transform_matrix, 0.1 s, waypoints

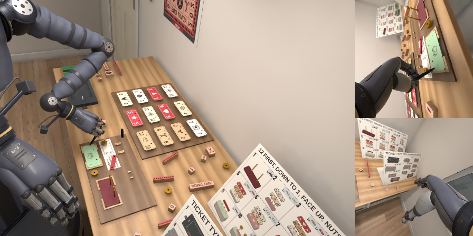R 572 -214 407, 0 0 -100, 100 0 0, 96, tips 15 -12 123, 21 106 124, 4 106 125, -13 107 122, -28 104 102. L 314 264 72, 14 63 -77, -98 22 0, 5, tips 15 -37 124, 24 -57 126, 6 -57 125, -9 -40 59, -20 -38 57. Base. Camera 880 -425 882, -24 73 -64, 92 39 10
right matrix: 0.000 1.000 -0.001 0.572 1.000 0.000 0.000 -0.214 0.000 -0.001 -1.000 0.407; gripper: 0.096; thumb: 0.015 -0.012 0.123; index: 0.021 0.106 0.124; middle: 0.004 0.106 0.125; ring: -0.013 0.107 0.122; little: -0.028 0.104 0.102
left matrix: -0.166 -0.976 0.139 0.314 -0.748 0.217 0.627 0.264 -0.642 0.000 -0.766 0.072; gripper: 0.005; thumb: 0.015 -0.037 0.124; index: 0.024 -0.057 0.126; middle: 0.006 -0.057 0.125; ring: -0.009 -0.040 0.059; little: -0.020 -0.038 0.057
base: 0.000 0.000 0.000

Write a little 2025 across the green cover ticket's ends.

right matrix: 0.000 1.000 0.000 0.572 1.000 0.000 0.000 -0.214 0.000 0.000 -1.000 0.407
left matrix: -0.155 -0.979 0.134 0.315 -0.756 0.205 0.622 0.266 -0.636 -0.005 -0.771 0.068; gripper: 0.000; thumb: 0.017 -0.057 0.116; index: 0.022 -0.047 0.122; middle: 0.005 -0.046 0.120; ring: -0.010 -0.040 0.059
